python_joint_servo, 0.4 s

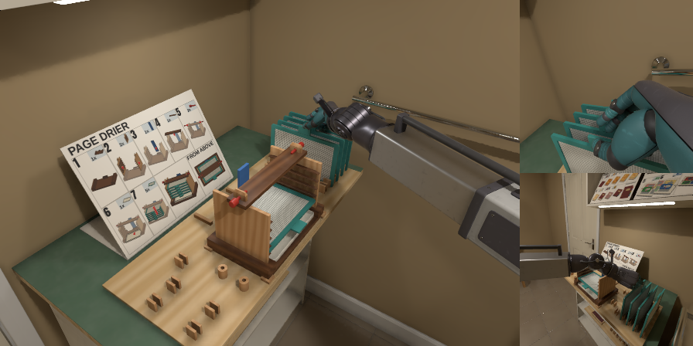R joints 20 90 211 -33 -30 92, 883 -328 207, 76 4 -65, 19 -97 16, 16, tips 15 32 122, 23 63 123, 6 63 123, -9 31 79, -18 32 70. Torso joints 661. Base. Camera 351 481 695, 54 -61 -57, -74 -67 2
arm.servo_j([0.344, 1.567, 0.211, -0.578, -0.526, 1.603])
arm.gripper.move(0.016)
arm.move_thumb(0.015, 0.032, 0.122)
arm.move_index(0.023, 0.063, 0.123)
arm.move_middle(0.006, 0.063, 0.123)
arm.move_ring(-0.009, 0.031, 0.079)
arm.move_little(-0.018, 0.032, 0.070)
torso.move(0.661)
base.move(0.000, 0.000, 0.000)

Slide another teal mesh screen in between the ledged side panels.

arm.servo_j([0.326, 1.584, 0.233, -0.579, -0.659, 1.635])
arm.move_thumb(0.014, 0.031, 0.122)
arm.move_index(0.023, 0.064, 0.123)
arm.move_ring(-0.009, 0.031, 0.078)
arm.move_little(-0.018, 0.033, 0.071)
